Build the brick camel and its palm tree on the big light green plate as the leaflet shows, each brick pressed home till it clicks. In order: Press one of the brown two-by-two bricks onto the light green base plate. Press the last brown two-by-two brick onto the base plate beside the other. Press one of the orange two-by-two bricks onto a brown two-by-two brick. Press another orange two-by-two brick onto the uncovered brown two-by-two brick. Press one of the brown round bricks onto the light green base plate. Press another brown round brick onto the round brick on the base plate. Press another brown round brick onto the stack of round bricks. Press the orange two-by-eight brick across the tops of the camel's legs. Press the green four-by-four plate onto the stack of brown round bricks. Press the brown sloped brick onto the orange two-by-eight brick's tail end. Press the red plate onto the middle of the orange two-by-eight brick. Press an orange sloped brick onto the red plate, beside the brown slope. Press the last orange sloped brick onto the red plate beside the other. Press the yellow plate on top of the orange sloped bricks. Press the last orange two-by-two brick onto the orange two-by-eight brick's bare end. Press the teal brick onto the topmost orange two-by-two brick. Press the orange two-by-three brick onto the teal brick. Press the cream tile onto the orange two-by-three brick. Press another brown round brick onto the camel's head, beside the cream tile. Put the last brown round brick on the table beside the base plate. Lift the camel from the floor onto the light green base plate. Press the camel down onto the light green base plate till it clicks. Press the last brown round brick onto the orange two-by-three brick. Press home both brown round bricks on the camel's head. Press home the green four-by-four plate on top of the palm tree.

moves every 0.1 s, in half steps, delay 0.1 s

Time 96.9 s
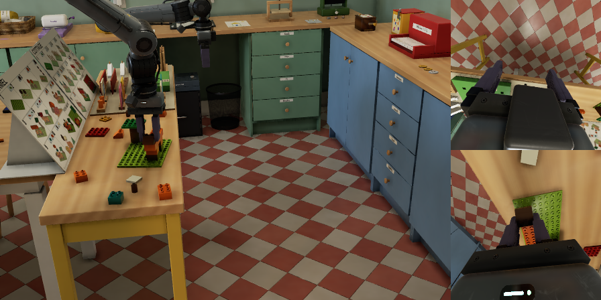C523 R440639591500600500400500508031e394520562 L476627754500600500508500400094e386580762

R500512500
R500514500
R500516500
R500514500500500500500
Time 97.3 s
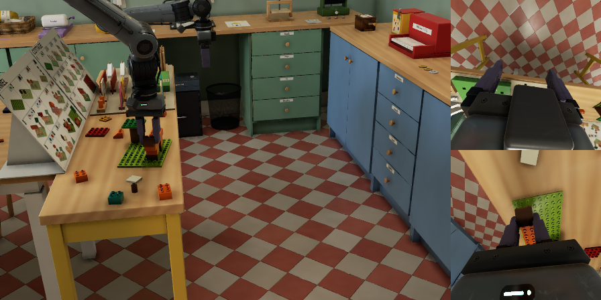C523 R440641591500600500400500508031e394521562 L476627754500600500508500400094e386580762

R499510501
R499504501
hold
R500502500
hold
hold
R500502500500500500510
R500502500500500500509
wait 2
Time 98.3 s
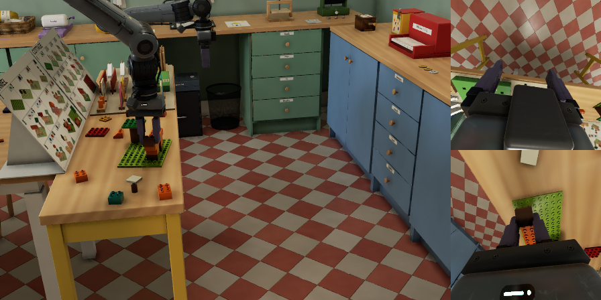C523 R440641591500600500400500508031e394521562 L476627754500600500508500400094e386580762

hold
hold
R500492500
R500478500
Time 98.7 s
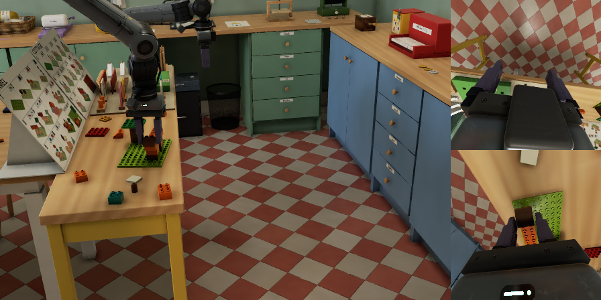C523 R440641591500600500400500508040e394521562 L476627754500600500508500400094e386580762

R500462500
R500448500
R493450507500494500500
R483468520500484500500
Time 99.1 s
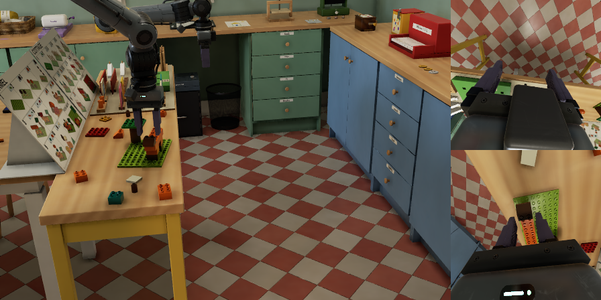C523 R440633591500600500400500508040e392516561 L476627754500600500508500400094e386580762

R468486541500472500535
R451498561501460501500
R440506572501450501500
R434512578500446500500
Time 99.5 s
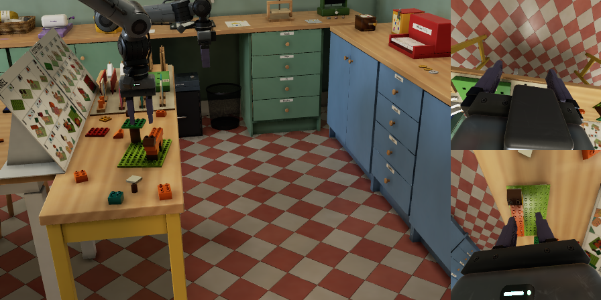C523 R432629602500600500402500482040e390515560 L476627754500600500508500400094e386580762

R433514582500444500500e513522507
R433516582500444500500
R435518582500444500500
R431520581500444500500
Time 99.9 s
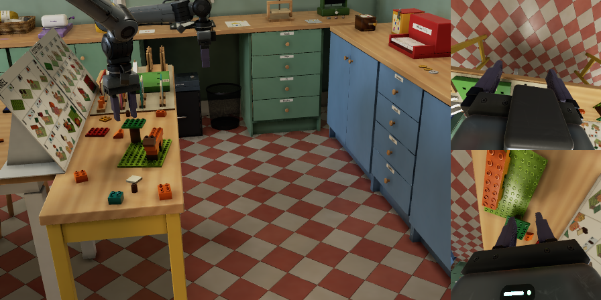C523 R418632618500600500415500447046e392519561 L476627754500600500508500400094e386580762

R431520581500444500500
R433522580501444501500
R435526580501446501500
R435528580500446500500
